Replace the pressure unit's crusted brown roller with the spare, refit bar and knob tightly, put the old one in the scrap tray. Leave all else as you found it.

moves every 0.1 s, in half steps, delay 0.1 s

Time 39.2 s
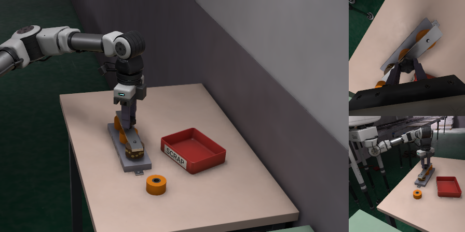C528 R478694606500600500528500596033e402656651

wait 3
R501500502500474500500
R501500502500444500500
R501500502500416500500
R501500502500398500500
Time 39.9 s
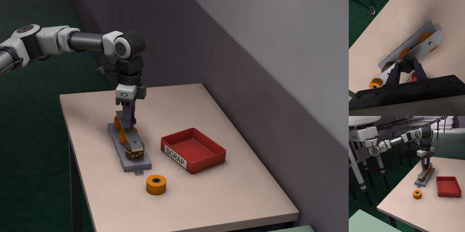C528 R478694606500600500509500600033e402655651

R501498502498390501500
R501498502498388501500
R501498502498386501500
R500498500497386499500
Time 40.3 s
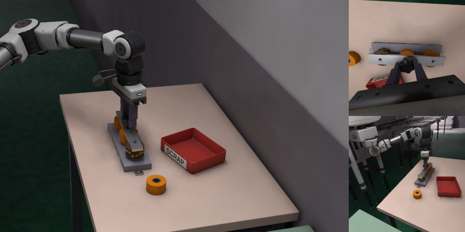C528 R478694606500600501438500578033e401650650

R500498500497388499500
R502498499496388500500
R502498499497390497500e489466494
R502498499497390497500
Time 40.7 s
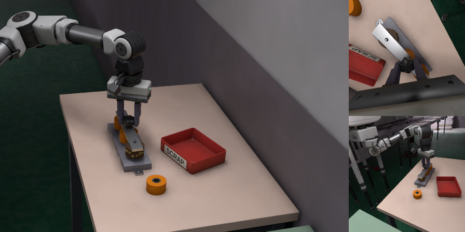C528 R478694606500600501400499507033e400645649

R502498499497390497500e490476496
R502498499497388497500e494500502
R502496499497388497500
R502496499498390496500e495504504
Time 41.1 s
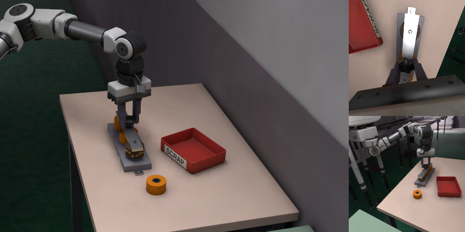C528 R478694606499600501426500433033e399640647

R502496499498390496500e496508506
R502496499498390496500
R502496499498388496500e494500502
R503496501498388496500e494502502
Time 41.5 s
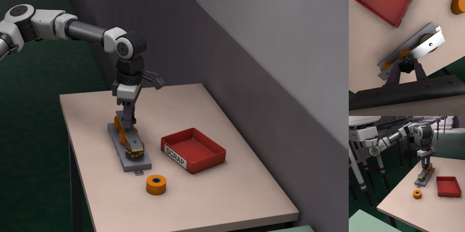C528 R478694606499600501498501400033e399639647

R503496501498390496500e495506504
R500498500499390498500e497504503
R502500499500390500500
R500500500500390500500e500502500
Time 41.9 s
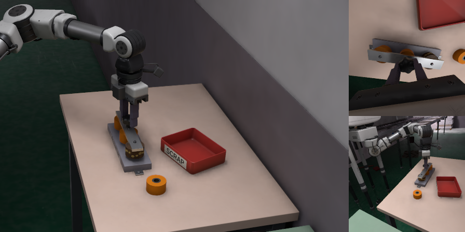C528 R478693606500600500571500430033e398640648

R502500499500388500500e501506502
R500500500500388500500e497496499
R500500500500390500500e500500500
R500500500499394498500
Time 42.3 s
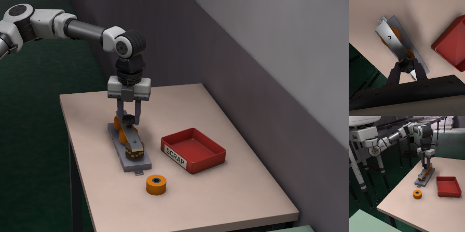C528 R478693606500600500600500504033e398639648

R500500500498408501500
R500498500498428501500
R502498499500458500500e499492498
hold
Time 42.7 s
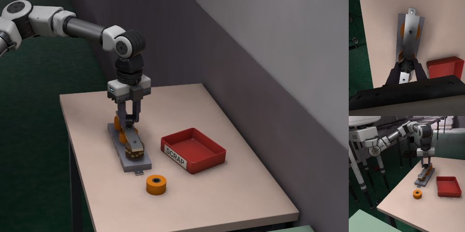C528 R478693606500600500576500565033e398636647

R500500500
hold
R500498500
R498484501
R496468506
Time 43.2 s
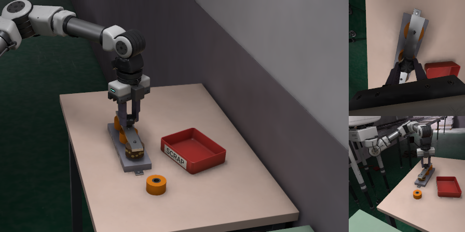C528 R478693606500600500571500570033e398637647

R481466521500504500500
R463474541500508500500
R445486560500512500500
R436494570500516500500
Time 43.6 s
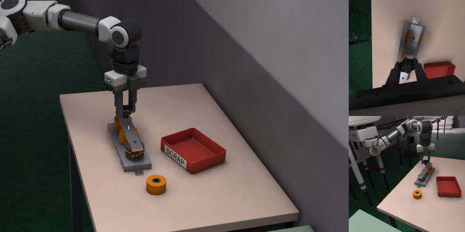C528 R474687610501600500573499568033e392634648

R432500576500516500500
R430502577501516502500e415522524
R430506577501516502500
R435518572500516500500
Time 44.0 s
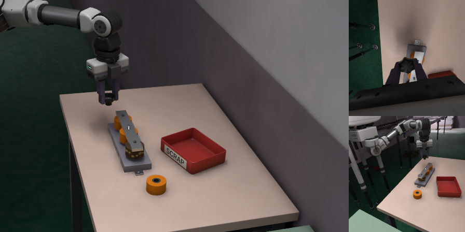C528 R460686626501600500581499559033e374637654

R449544556500512500500
R468572537
R486584519501502502500
R496582506
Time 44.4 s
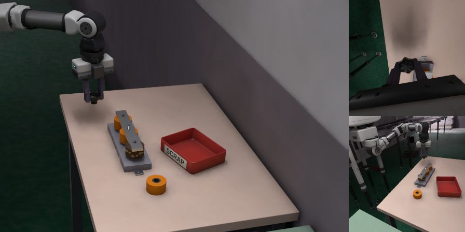C528 R449695638501600500585500552033e361644657

R500564500
R500544500e499528507
R500528500
R499520498
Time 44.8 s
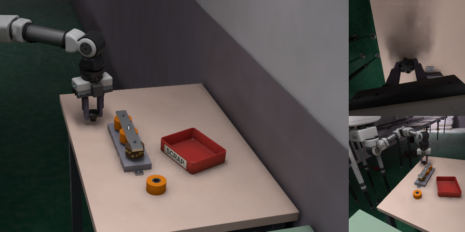C528 R448709638500600500586500552033e360651659

R500510500
hold
R500506500
hold
hold
R500506500500500500517
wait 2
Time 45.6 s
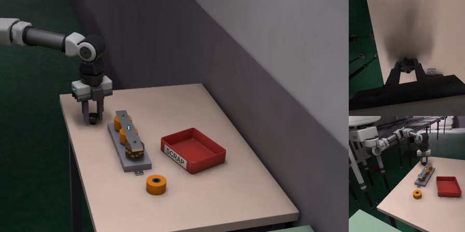C528 R448712638500600500586500552033e360652659

hold
hold
hold
hold
hold
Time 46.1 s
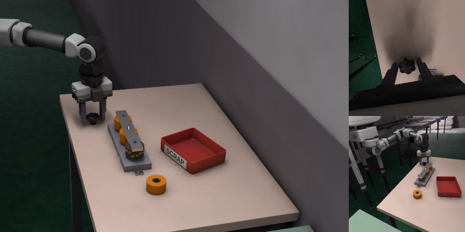C528 R448712638500600500586500552050e360653659

R500480500
R502458499
R504430494
R513414484500502500496
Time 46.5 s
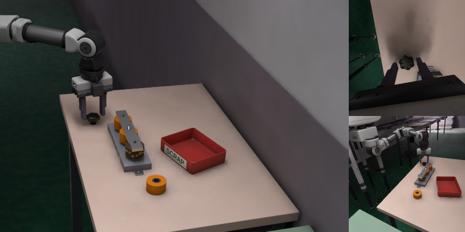C528 R448706638500600500586500552050e360650659

R531418465500508500500
R551436444500514500500
R565464428500516500500
R573484420500518500500e595492484
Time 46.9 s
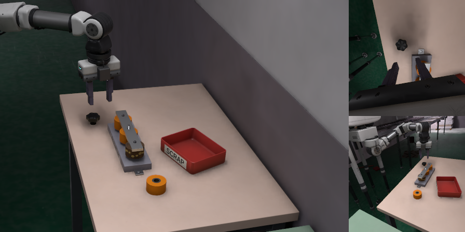C528 R456691629500600500589499546046e368642656

R576498417500518500500
R575502419500516500500
R565504428499514498500
R554510441499514498500
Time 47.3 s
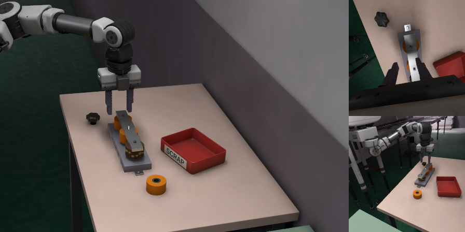C528 R472690612500600500594500534046e389640652

R533528465
R515544485
R503542497
R499530498
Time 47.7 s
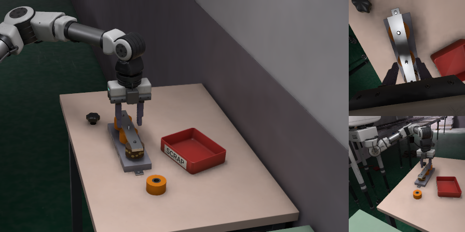C528 R478696606500600500595500530046e399642648

R500516500
hold
hold
hold
hold
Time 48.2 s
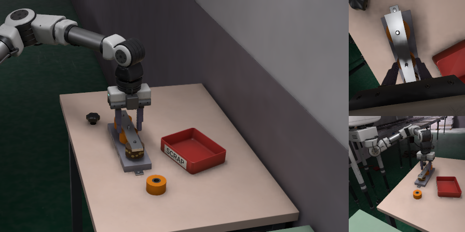C528 R478699606501600500595499530046e399644649

hold
hold
R499500498
R497498499500500500460
R497498499500500500460
R500500500500500500460
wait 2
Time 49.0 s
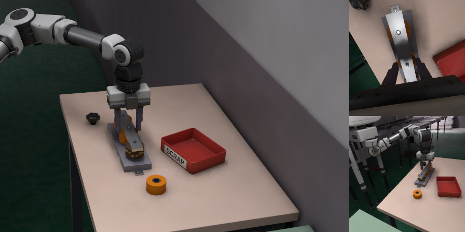C528 R478699605501600500595499530046e398643649

R500500500500500500465
hold
hold
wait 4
R500486500
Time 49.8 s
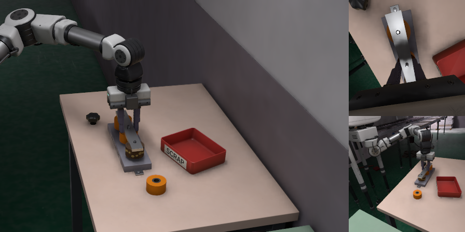C528 R478699606501600500595499530030e399644649

R498472501
R500456504
R503450512
R507464538e494498502
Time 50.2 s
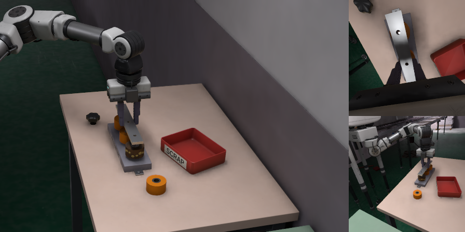C528 R478693606501600500595499530030e398641648

R514482566e492508508
R518496590
R521498602
R522500606
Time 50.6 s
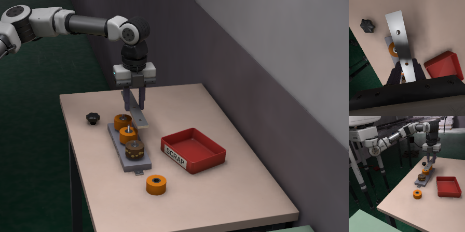C528 R481689621501600500595500530030e396641649

R522502606
R522504606
R521510602
R518536586
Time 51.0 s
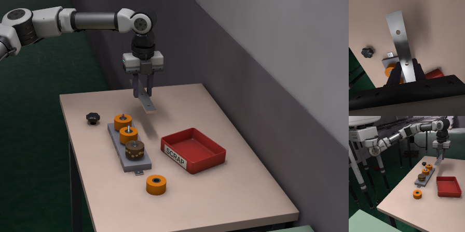C528 R486689644501600499595500530030e396644650

R514566561
R509584533
R503588512
R501570502
